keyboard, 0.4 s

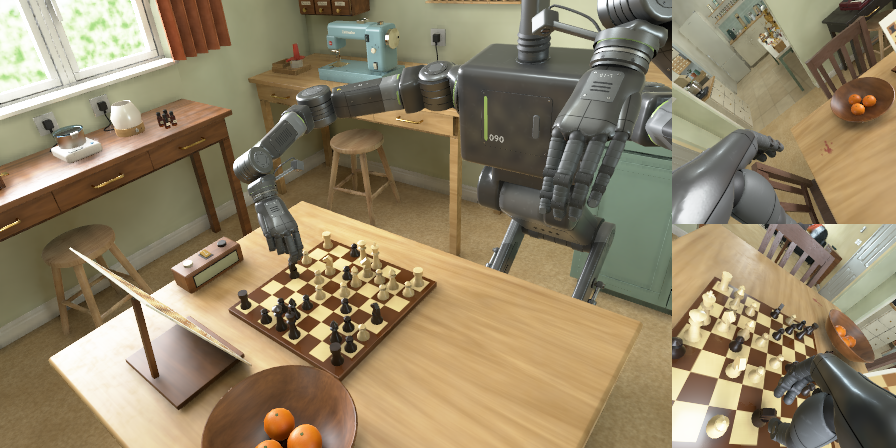R -185 663 955, 0 100 0, 47 0 -88, 23, tips 15 28 124, 24 66 125, 6 66 125, -10 41 66, -22 39 59. L 253 315 543, 0 100 0, 67 0 75, 96, tips 15 12 123, 21 -106 124, 4 -106 125, -13 -107 122, -28 -104 102. Base. Camera 1496, -6 53 85, 99 12 0

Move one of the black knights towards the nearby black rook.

R> a1 w1 x1
